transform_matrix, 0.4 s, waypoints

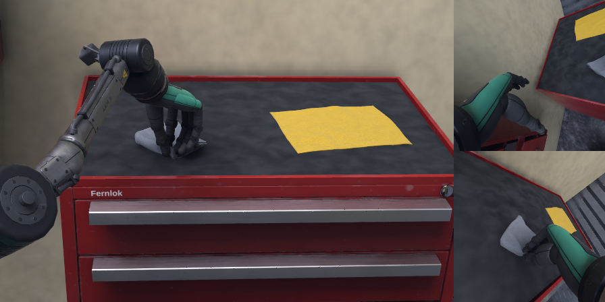R 605 -223 979, 4 0 -100, 100 6 4, 0, tips 14 37 126, 21 50 126, 4 51 126, -13 47 121, -28 49 109. L 559 87 1224, 0 0 -100, -100 0 0, 96, tips 15 12 123, 21 -106 124, 4 -106 125, -13 -107 122, -28 -104 102. Camera -220 -1036 1541, 69 57 -44, 65 -76 3
right matrix: -0.057 0.998 0.040 0.605 0.998 0.058 -0.002 -0.223 -0.004 0.039 -0.999 0.979; gripper: 0.000; thumb: 0.014 0.037 0.126; index: 0.021 0.050 0.126; middle: 0.004 0.051 0.126; ring: -0.013 0.047 0.121; little: -0.028 0.049 0.109
left matrix: 0.000 -1.000 -0.001 0.559 -1.000 0.000 0.000 0.087 0.000 0.001 -1.000 1.224; gripper: 0.096; thumb: 0.015 0.012 0.123; index: 0.021 -0.106 0.124; middle: 0.004 -0.106 0.125; ring: -0.013 -0.107 0.122; little: -0.028 -0.104 0.102

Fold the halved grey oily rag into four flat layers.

right matrix: -0.057 0.998 0.040 0.603 0.998 0.057 -0.001 -0.223 -0.004 0.040 -0.999 0.980; thumb: 0.015 0.042 0.124; index: 0.021 0.054 0.126; middle: 0.004 0.057 0.125; ring: -0.014 0.056 0.122; little: -0.029 0.057 0.110
left matrix: -0.001 -1.000 -0.001 0.559 -1.000 0.001 0.000 0.087 0.000 0.001 -1.000 1.224
